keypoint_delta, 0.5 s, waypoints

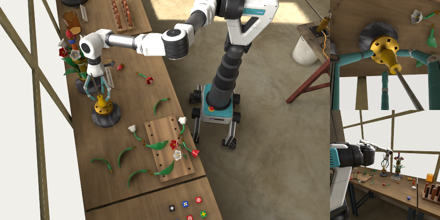R -313 1125 713, -1 96 -29, -6 -29 -95, 59, tips 0 -36 200, 31 18 200, -31 18 200. Base. Camera 1289, 1 87 49, 100 -1 0

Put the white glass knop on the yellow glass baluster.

R558454649517500504438503520t500499500i501500500m498501500 B500500500
